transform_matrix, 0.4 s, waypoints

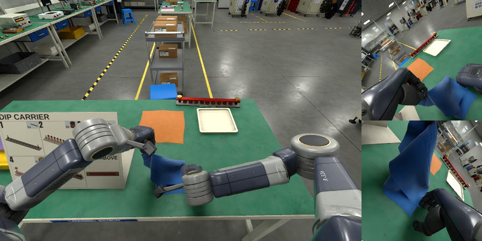R 384 -32 18, -5 -11 -99, 99 14 -6, 40, tips 15 19 125, 21 75 126, 4 74 125, -12 74 121, -28 77 109. L 436 105 168, 4 -11 -99, -95 30 -7, 0, tips 15 -40 125, 22 -52 126, 4 -50 126, -13 -47 121, -27 -49 110. Base. Head 0 43. Camera 116 1 612, 73 0 -68, 0 -100 0
right matrix: -0.146 0.988 -0.049 0.384 0.984 0.140 -0.110 -0.032 -0.102 -0.065 -0.993 0.018; gripper: 0.040; thumb: 0.015 0.019 0.125; index: 0.021 0.075 0.126; middle: 0.004 0.074 0.125; ring: -0.012 0.074 0.121; little: -0.028 0.077 0.109
left matrix: -0.308 -0.950 0.039 0.436 -0.947 0.303 -0.105 0.105 0.088 -0.069 -0.994 0.168; gripper: 0.000; thumb: 0.015 -0.040 0.125; index: 0.022 -0.052 0.126; middle: 0.004 -0.050 0.126; ring: -0.013 -0.047 0.121; little: -0.027 -0.049 0.110
base: 0.000 0.000 0.000
head: 0.000 0.749

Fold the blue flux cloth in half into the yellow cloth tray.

right matrix: -0.149 0.987 -0.056 0.375 0.984 0.142 -0.111 -0.030 -0.102 -0.071 -0.992 0.017; gripper: 0.038; thumb: 0.015 0.020 0.125; index: 0.021 0.072 0.126; middle: 0.004 0.075 0.125; little: -0.027 0.076 0.110
left matrix: -0.308 -0.950 0.039 0.436 -0.947 0.303 -0.105 0.105 0.088 -0.069 -0.994 0.169; thumb: 0.017 -0.061 0.117; index: 0.020 -0.038 0.121; middle: 0.005 -0.044 0.122
head: 0.002 0.750
